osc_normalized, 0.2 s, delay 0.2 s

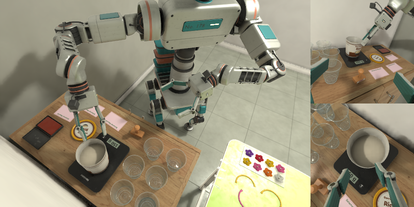R 567 -589 144, 44 5 -90, 11 -99 0, 63. L 520 -274 196, 17 -95 -27, -98 -17 0, 144. Camera 942 -460 752, -60 18 -78, 24 97 4

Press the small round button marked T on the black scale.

[-0.004, 0.009, -0.178, -0.006, 0.062, -0.023, 0.96, 0.000, 0.000, 0.000, 0.000, 0.000, 0.000, -1.00]
